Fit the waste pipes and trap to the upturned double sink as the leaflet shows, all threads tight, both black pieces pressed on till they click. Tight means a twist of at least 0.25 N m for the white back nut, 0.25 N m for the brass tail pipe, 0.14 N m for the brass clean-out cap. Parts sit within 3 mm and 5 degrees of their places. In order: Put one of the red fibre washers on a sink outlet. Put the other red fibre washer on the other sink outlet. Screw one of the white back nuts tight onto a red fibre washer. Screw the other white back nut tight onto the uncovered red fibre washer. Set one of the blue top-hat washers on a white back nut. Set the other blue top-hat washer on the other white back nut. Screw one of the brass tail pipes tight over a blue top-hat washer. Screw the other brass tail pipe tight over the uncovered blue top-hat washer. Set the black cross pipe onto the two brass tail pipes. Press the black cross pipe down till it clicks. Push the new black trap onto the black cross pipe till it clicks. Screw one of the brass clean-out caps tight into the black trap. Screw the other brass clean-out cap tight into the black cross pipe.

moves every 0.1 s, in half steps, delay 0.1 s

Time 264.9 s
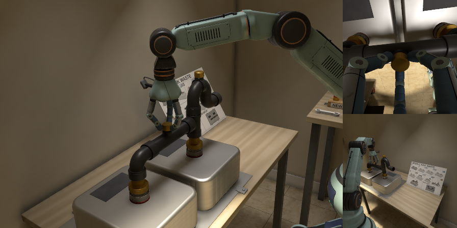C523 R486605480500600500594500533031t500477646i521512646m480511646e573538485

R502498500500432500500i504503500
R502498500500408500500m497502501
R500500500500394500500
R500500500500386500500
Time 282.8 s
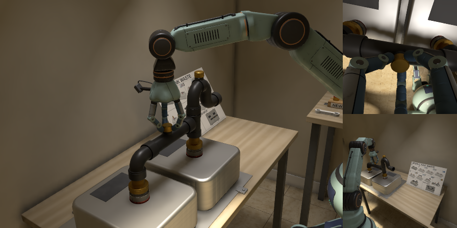C523 R486606480500600500580500560027t500479646i520506646m482514646e573538485

Rt500496500i503503500m496503500
R502500500500498500500t500494500i505507500m493502501
Rt500494500i505508500m495500501
R500496500i503506501
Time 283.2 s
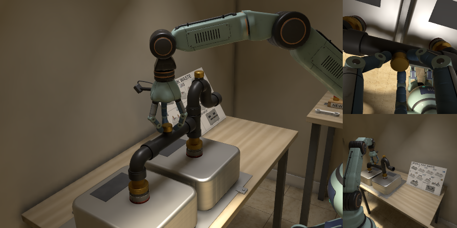C523 R487606480500600500579500562039t500473646i525511646m477516646e573538485

R500484500t500499501i501503501
R500470498m499499500
R500458492i499500500
R500452480t500494500i505503500m494502500
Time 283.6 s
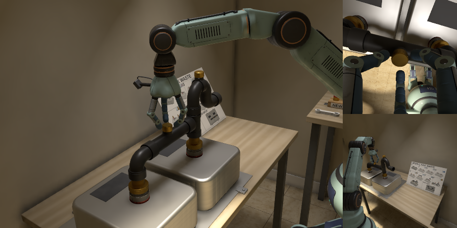C523 R487599480500600500578500562042t500471647i526514647m476515646e573538484

R502454449t500481500i515509500m484509500
R505456419t500470500i525515500m474515500
R504460403t500472500i524515500m475514500
R503468405t500482499
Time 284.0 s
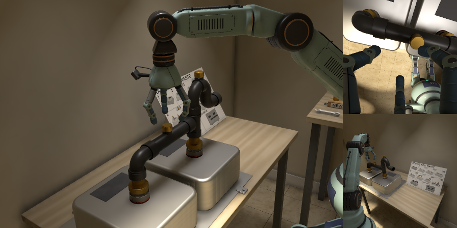C523 R487591467500600500578500562083t500449647i542524647m458525647e573538480

R502480429
R501488455
R501496478
Ri501500500
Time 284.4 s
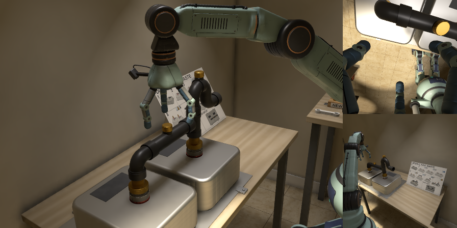C523 R488587453500600500578499562109t500437646i554532647m446531647e571542472

hold
hold
hold
hold
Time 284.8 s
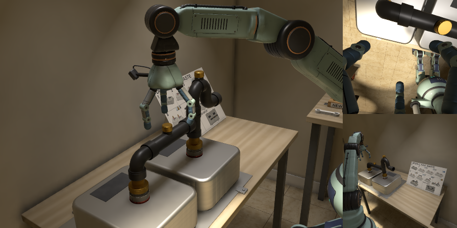C523 R488587453500600500578500562109t500437646i554531647m446531647e571542472

hold
hold
hold
hold
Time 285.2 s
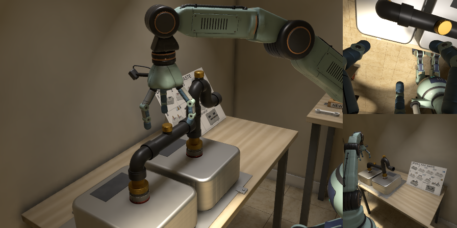C523 R488587453500600500578500562109t500437646i554531647m446531647e571542472

done
